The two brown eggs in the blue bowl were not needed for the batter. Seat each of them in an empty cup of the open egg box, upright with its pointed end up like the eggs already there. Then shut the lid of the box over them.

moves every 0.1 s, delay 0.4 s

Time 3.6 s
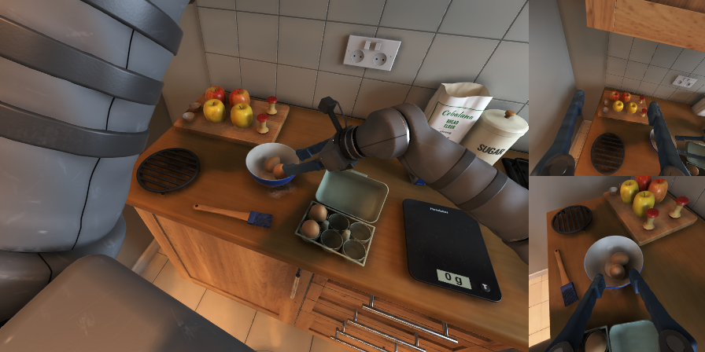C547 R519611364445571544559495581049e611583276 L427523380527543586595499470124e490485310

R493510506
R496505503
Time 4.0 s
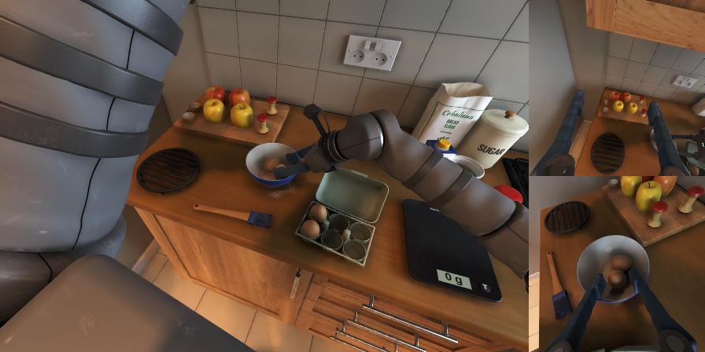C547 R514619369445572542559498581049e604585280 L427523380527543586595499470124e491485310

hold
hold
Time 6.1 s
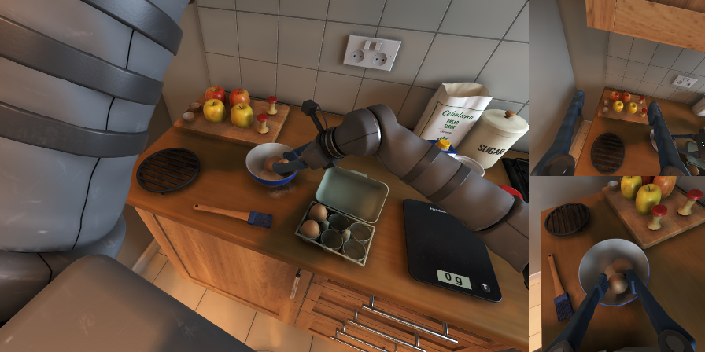C547 R514614368446573542559497581036e605582281 L427523380527543586595499470124e490485310

R518455462497500498500
R520464457497500498500
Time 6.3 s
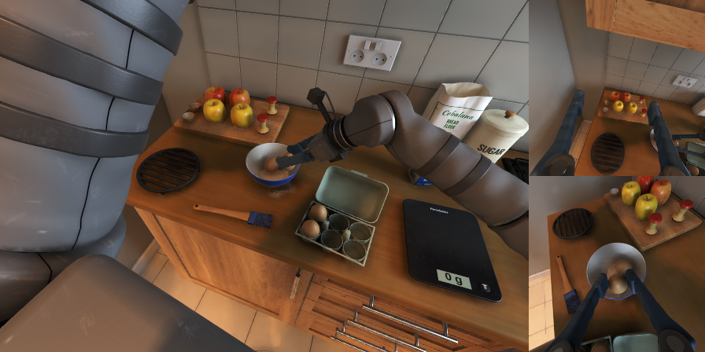C547 R516606365446573542559497581036e608578280 L427523380527543586595499470124e490485310

R521480452496500497500
R522496450496500497500
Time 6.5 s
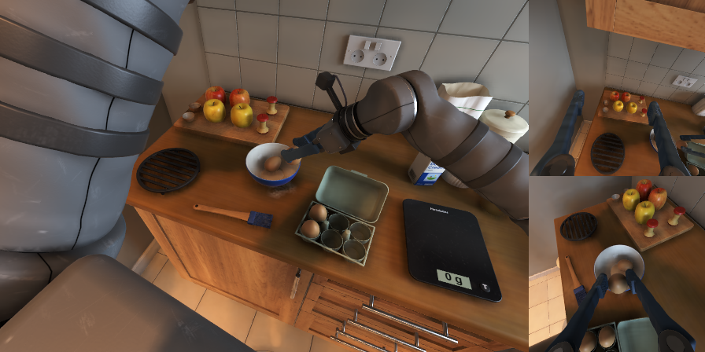C547 R518596361447574542559497580036e611573279 L427523380527543586595499470124e490485310

R522516450496500497500
R521530453497500498500
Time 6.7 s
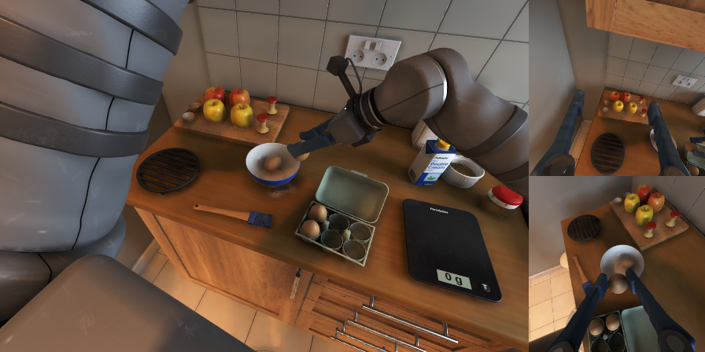C547 R521588355448574541560498580036e615568277 L427523380527543586595499470124e490485310

R520543457497500498500
R517549462497500498500
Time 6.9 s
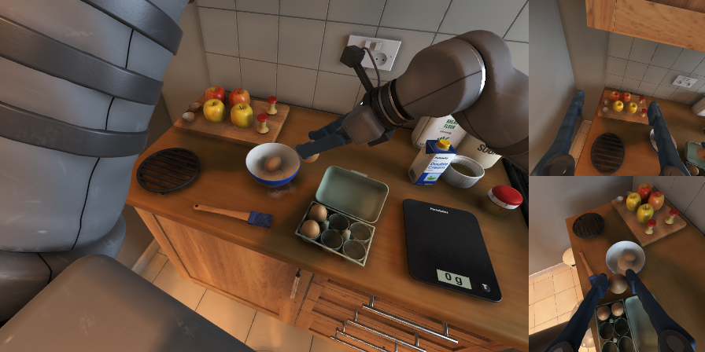C547 R525583347449576540560498580036e620564274 L427523380527543586595499470124e490485310

R514550468497500498500
R512545474
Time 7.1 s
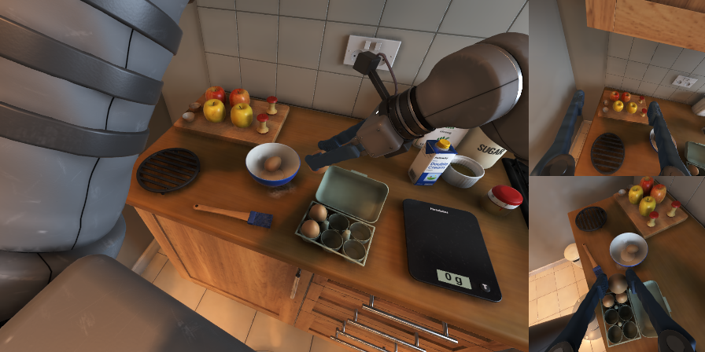C547 R528584339450577539560498580036e625564269 L427523380527543586595499470124e490485310

R509535480498500499500
R506524487
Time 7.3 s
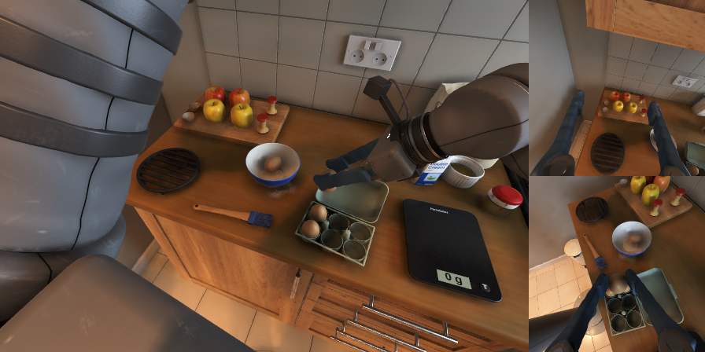C547 R532590331451578538560499580036e629567262 L427523380527543586595499470124e490485310

R503514493
hold
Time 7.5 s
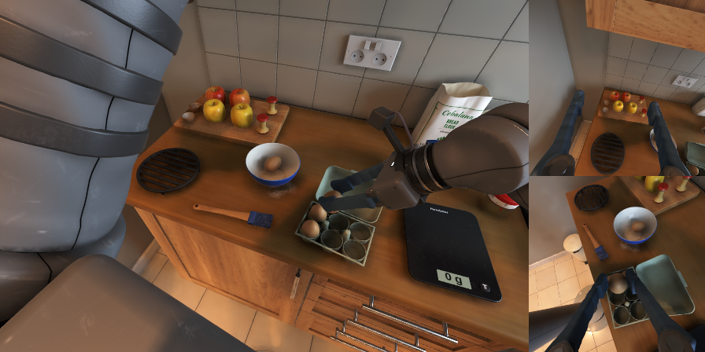C547 R534599325452580537560499580036e632572257 L427523380527543586595499470124e490485310

hold
hold
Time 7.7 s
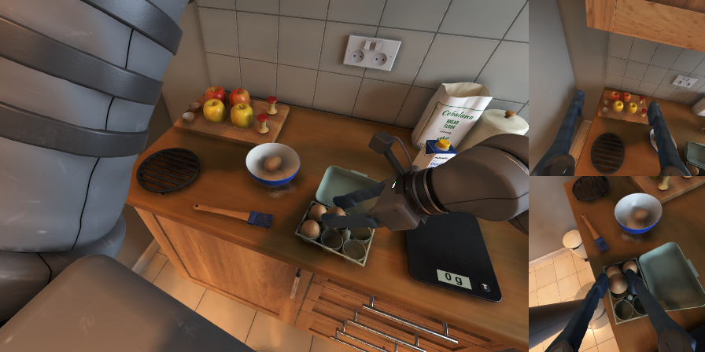C547 R536606321452580536560500580036e634576252 L427523380527543586595499470124e490485310

R500504499
R500510499
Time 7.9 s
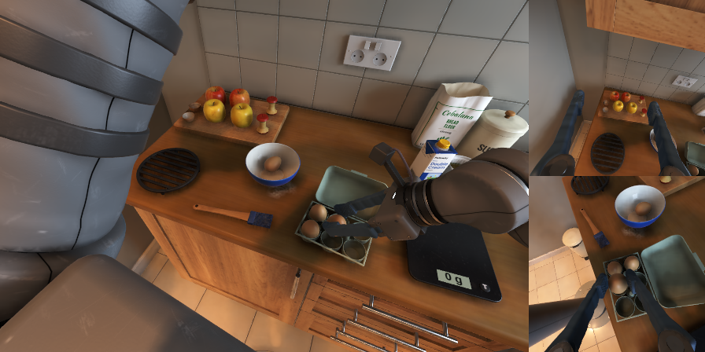C547 R537609320453581536560500580036e634577250 L426523380527543586595499470124e490485310

R501519498499500499500
R501525499
R501526499
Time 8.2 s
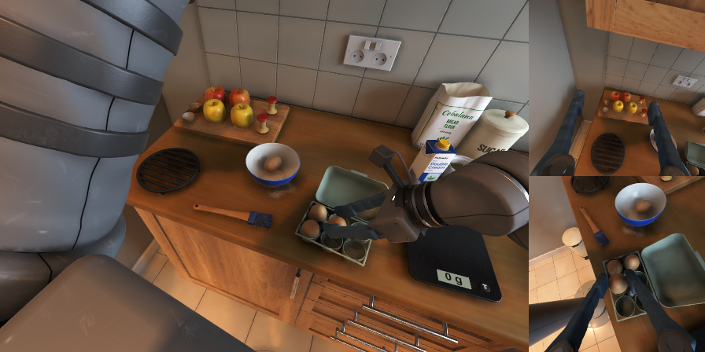C547 R537610319453581536560500580036e634577250 L427523380527543586595499470124e490485310

R500523499
R500516500
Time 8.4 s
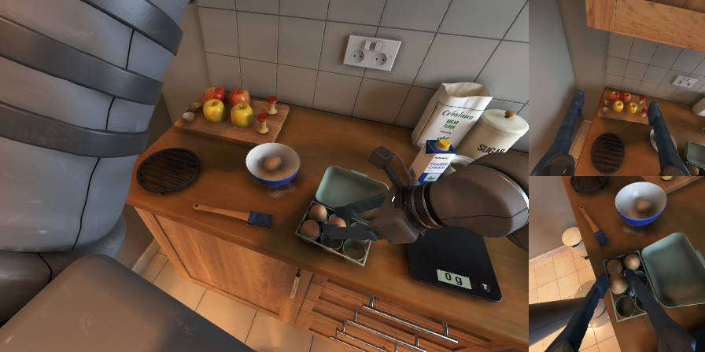C547 R537611319453581535560500580036e634578250 L427523380527543586595499470124e490485310

R500511500
hold
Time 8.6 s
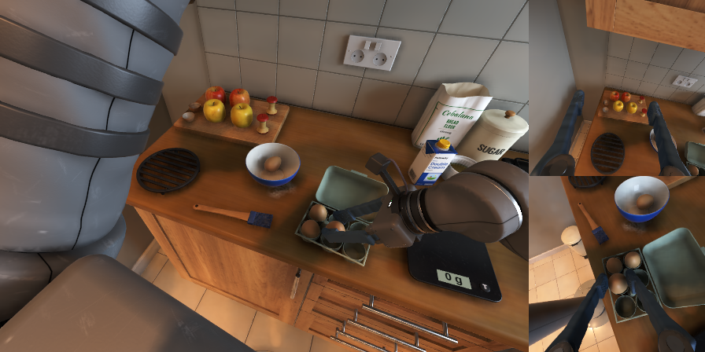C547 R537615319453581535560500580036e634580249 L427523380527543586595499470124e490485310

hold
hold
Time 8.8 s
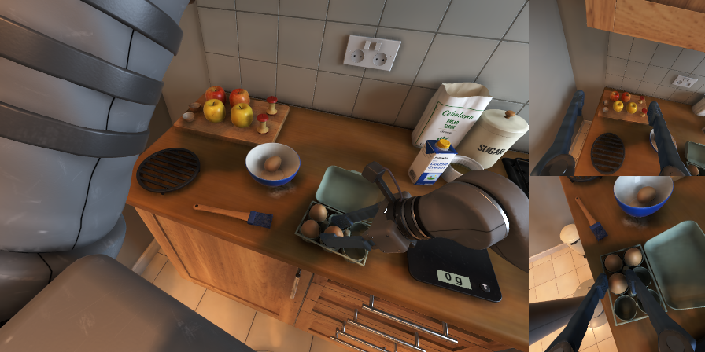C547 R537619319453581535560500580036e634582248 L427523380527543586595499470124e490485310

hold
Le502508510
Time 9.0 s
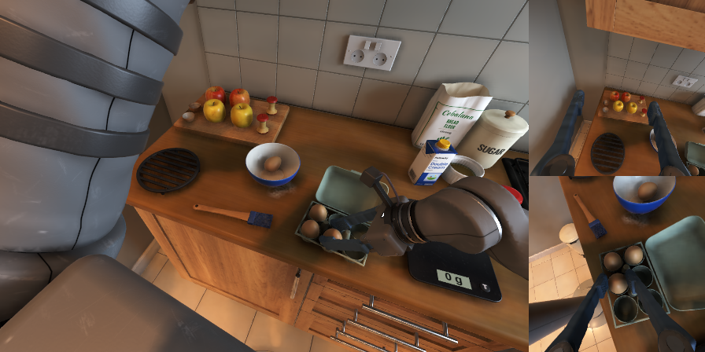C547 R537621319453581535560500580036e634583248 L427523380527543586595499470124e490485310

Le504516519
Le505522526
R500500500500500500510 L500500501500500500460e504524527
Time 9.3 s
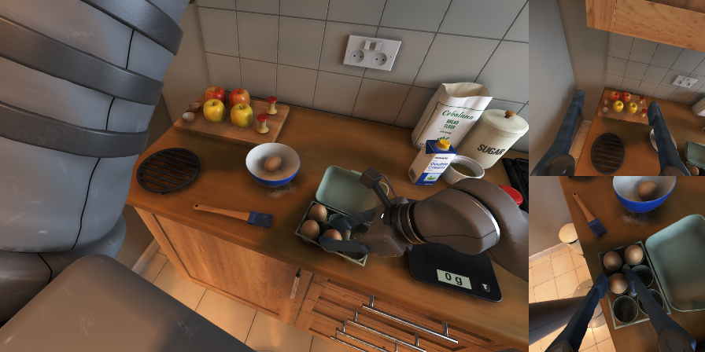C547 R537622319453581535560500580036e634583247 L427523380527543586595499470124e490485310

R500500500500500500506 L504501501500500500460e506521520
L509501503501500500460e511518512
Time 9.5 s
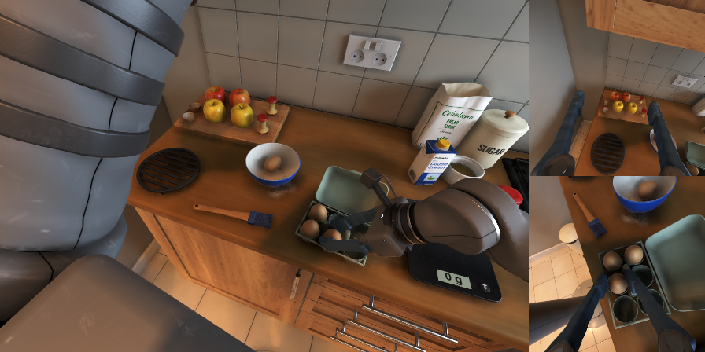C547 R537622319453581535560500580036e634583247 L427523380527543586595499470124e491485310

R501498499 L520501506502500500500
R501495499 L531500511503499501500
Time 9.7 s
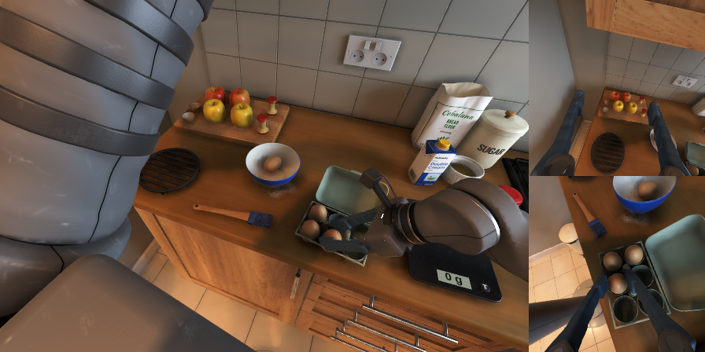C547 R537622319453581535560500580036e634583247 L427523380527543586595499470124e492489314

R503488498 L543501516504499501460e544548505
R505480497 L553501519505498502460e551567507
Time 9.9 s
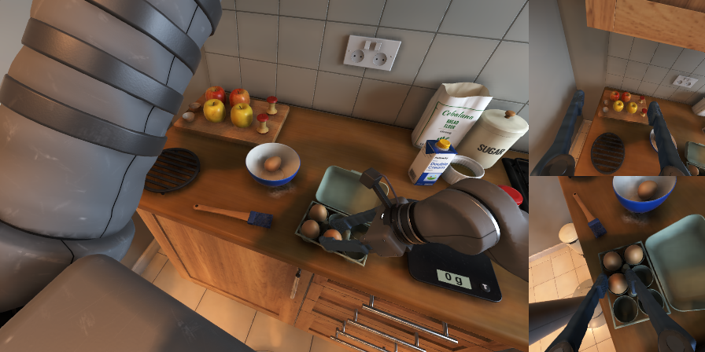C547 R537622319453581535560500580036e634583247 L427523380527543586596499470124e493493319

R506473495 L558503519505498502500e549586511
R507471495 L560505517505498502500e540604516
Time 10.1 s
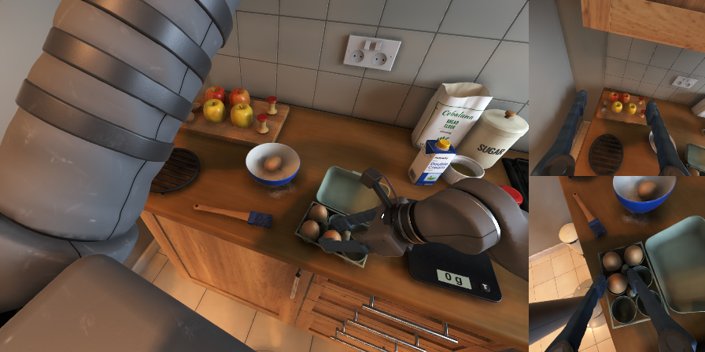C547 R537621319453581535560500580042e634583247 L430523381527542587596500470103e495496320

R506473496 L561509513505499501500e527618517
R505479496 L563513510505499501500e515622511
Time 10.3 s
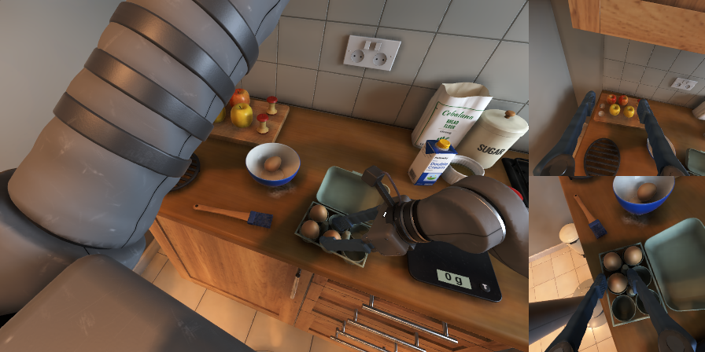C547 R538619319453581535560500580042e634582247 L438523384526540588596501472084e502502320

R503486497 L566517505506500501500e507618500
L565519501506500501500e493616495
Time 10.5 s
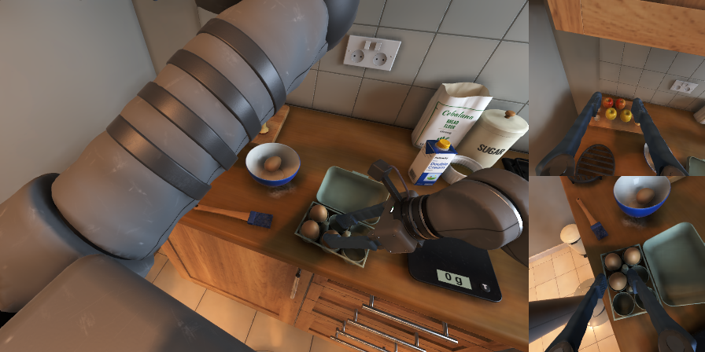C547 R539615318454581535560500580042e635580247 L448524387523538589596504473050e511516322

R500497500 L561521497505500501500e479608495
L554521494505500501500e470594496
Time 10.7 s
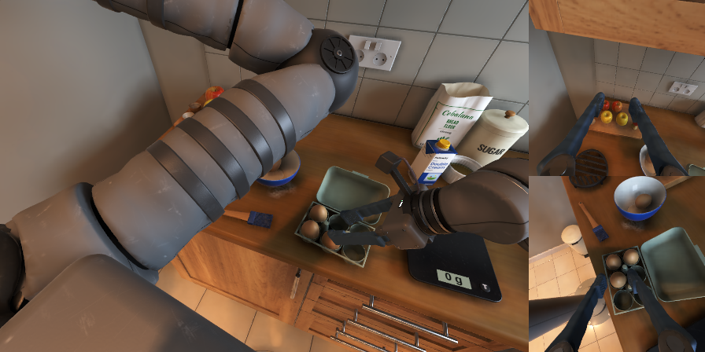C547 R540610317454581535560500580042e636577247 L458525389522536591597505475049e517535325

L544518493e467572498
L531513494503501500500e470550500
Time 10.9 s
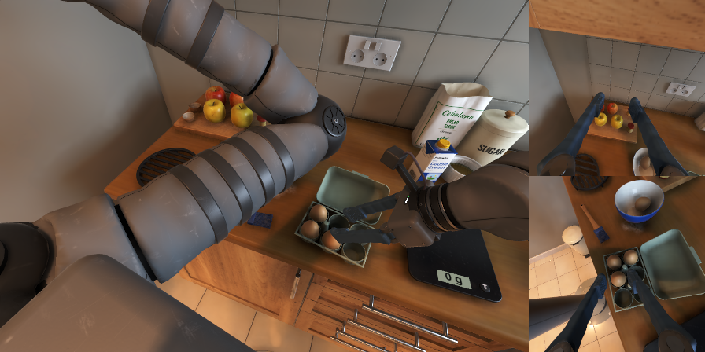C547 R540608316454581535560500580042e637575247 L469528389520534592597507476049e519556326

L518508496e477530502
L508504498e487514502
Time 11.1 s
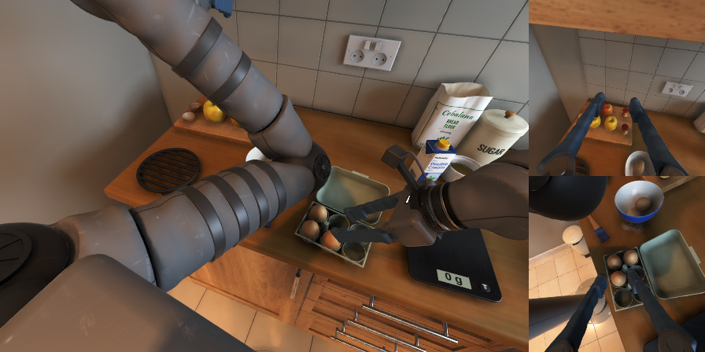C547 R540607316453581535560500580042e637575247 L479531389519531593597509477049e516575325

Le495505501
hold
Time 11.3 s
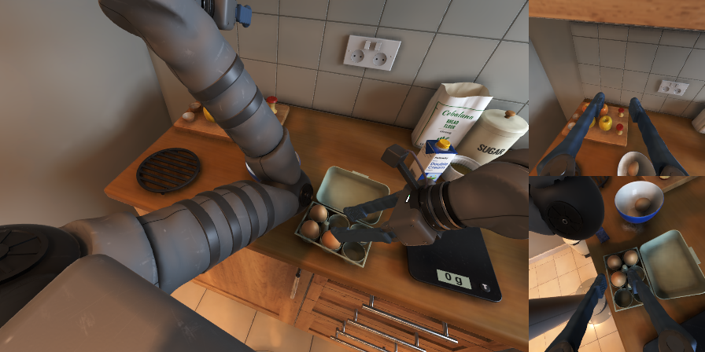C547 R540607316453581535560500580042e637575247 L487535387519529594597510477049e511589324

hold
hold
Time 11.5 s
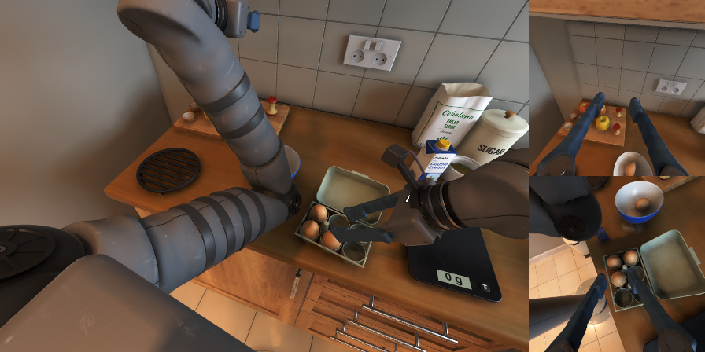C547 R540607316453581535560500580042e637575247 L490536387519528594597510477049e506596324

hold
L500499500
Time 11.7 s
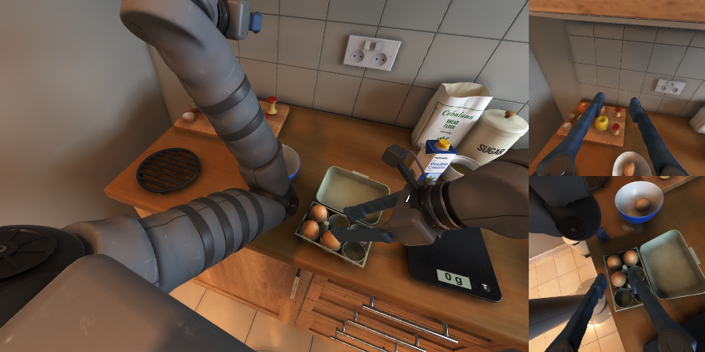C547 R540607316453581535560500580042e637575247 L490536387519528594597509477049e505597324

L502496500502500500500
L507489499504501500500e491502506
L514482497507502501500e484503512
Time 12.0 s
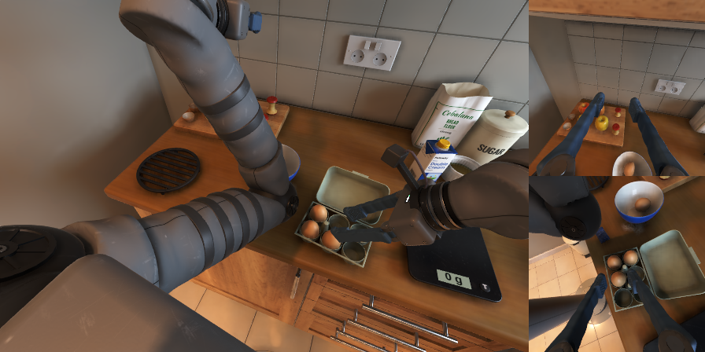C547 R540607316453581535560500580042e637575247 L490536387520528594597509477049e505597324

L522476494508504501500e478502517
L530474490510507502500e470503521
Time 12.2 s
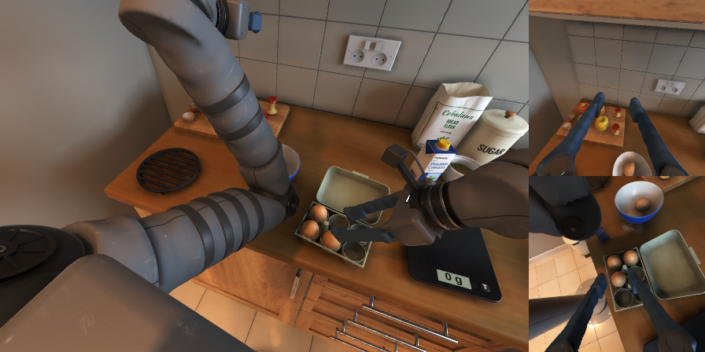C547 R540607316453581535560500580042e637575247 L490536387520528594597509477049e505597324

L539476487510509502500e461503525
L547484484509511504500e454503527
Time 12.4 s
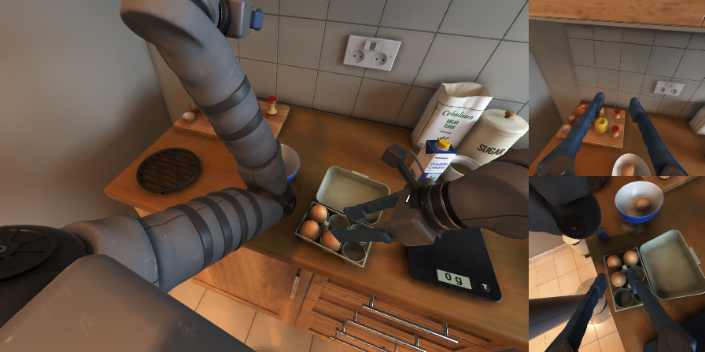C547 R540607316453581535560500580042e637575247 L491534386520526595597510477049e504597325

L554498482507513506500e447503528
L558516480503514509500e441502527
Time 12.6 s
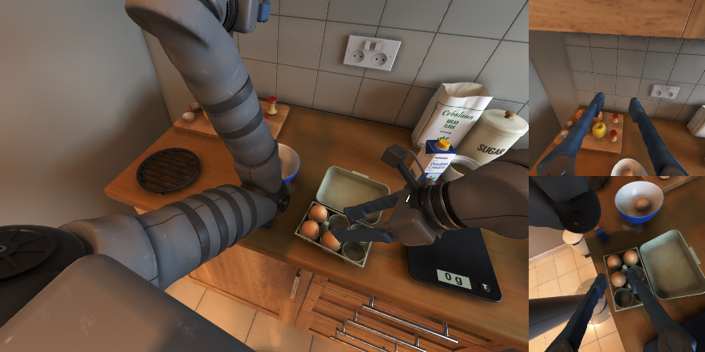C547 R540607316453581535560500580042e637575247 L495530385522521595596512475049e501597327

L557537480498514511500e436500525
L552559482493513514500e433497522
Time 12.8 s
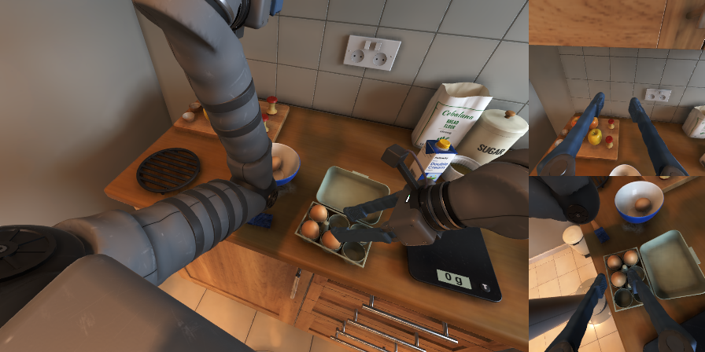C547 R540607316453581535560500580042e637575247 L502526383526516595595515471049e496598331

L540580485488511515500e430496518
L525598488483507517500e430494514
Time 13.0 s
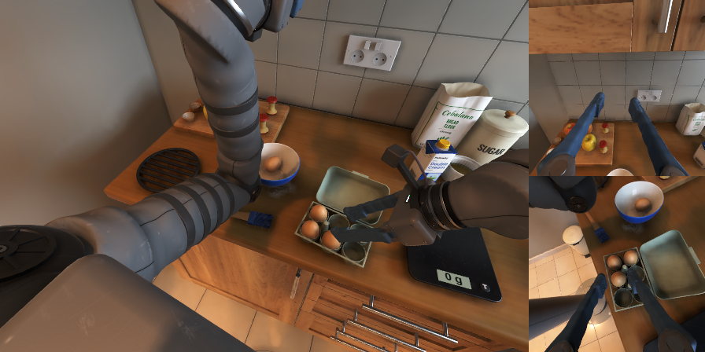C547 R540607316453581535560500580042e637575247 L511525380532513594592520466049e487598336

L507609490479503518500e431492510
L490614491477499518500e434490506
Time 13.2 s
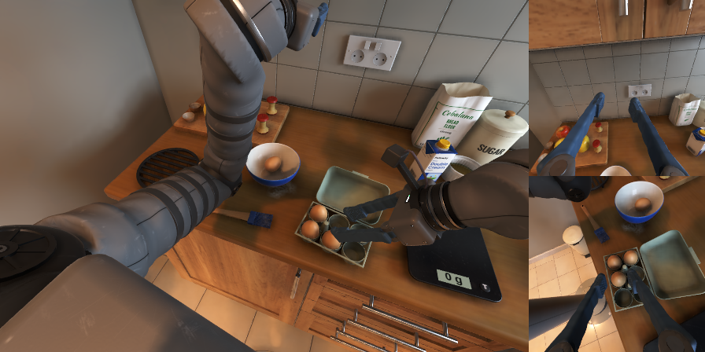C547 R540607316453581535560500580042e637575247 L521532377538516591588526459049e477598341

L473611491476495517500e438488502
L462603491477492516500e444488500
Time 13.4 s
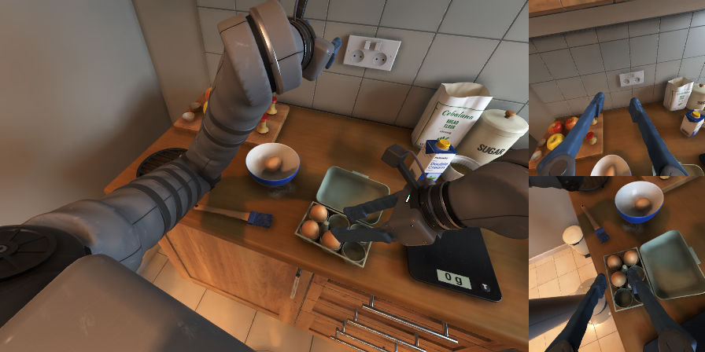C547 R540607316453581535560500580042e637575247 L528545374541525588583531453049e465597344

L455590490479490515500e451487498
L455575490482489513500e460488497
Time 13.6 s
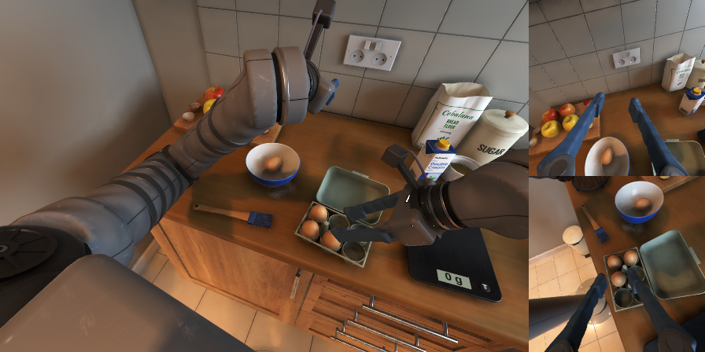C547 R540607316453581535560500580042e637575247 L529564373538539584579534448049e454596346

L459558491485490510500e469490497
L469540492489493507500e478492497
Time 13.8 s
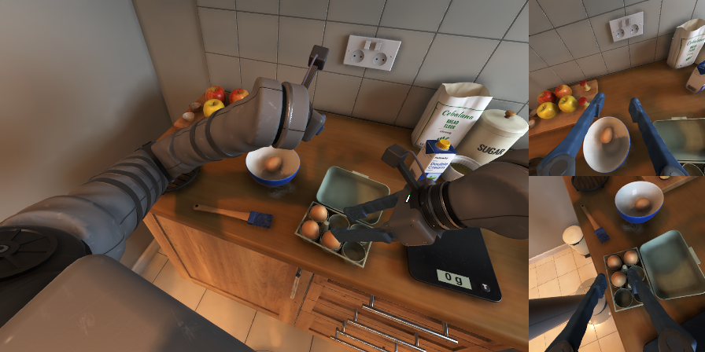C547 R540607316453581535560500580042e637575247 L524583371531553579577534447049e443594347

L481523495493496505500
hold
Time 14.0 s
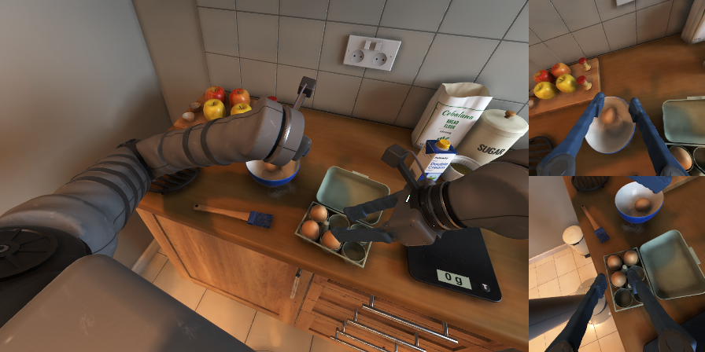C547 R540607316453581535560500580042e637575247 L517598370521565573578535447049e434593346

L498503499499499501500
hold
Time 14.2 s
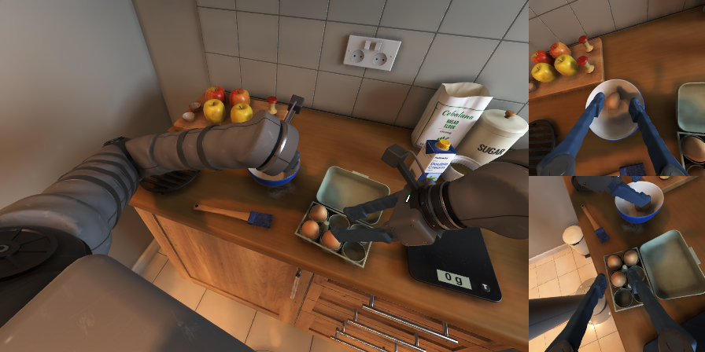C547 R540607316453581535560500580042e637575247 L510608368513571569579535449049e428591346

L500500500
hold
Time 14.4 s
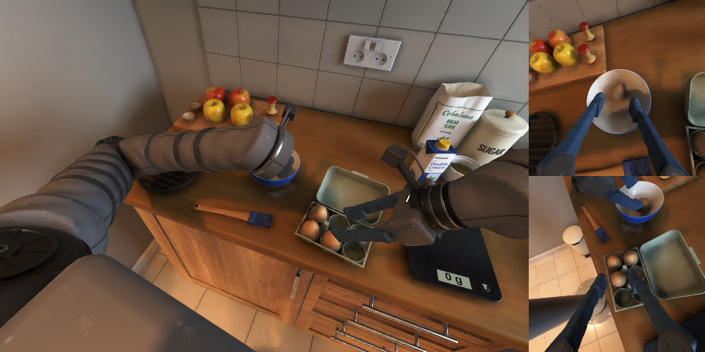C547 R540607316453581535560500580042e637575247 L507611367509574567579535450049e425590345

L500501502
L500507506499501500500
